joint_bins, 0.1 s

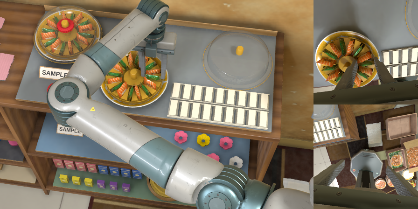R joints 114 5 -68 111 -59 103 -66, 357 64 1145, 0 0 -100, 0 -100 0, 128. L joints -40 91 43 103 94 -97 33, 425 615 895, -8 -3 -100, 34 -94 0, 51. Torso joints 610. Base. Camera -352 167 2213, 44 25 -86, 47 -88 -1

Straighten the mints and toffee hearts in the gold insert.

128 128 128 128 128 128 128 255 128 128 127 128 128 129 128 96 128 128 128 128
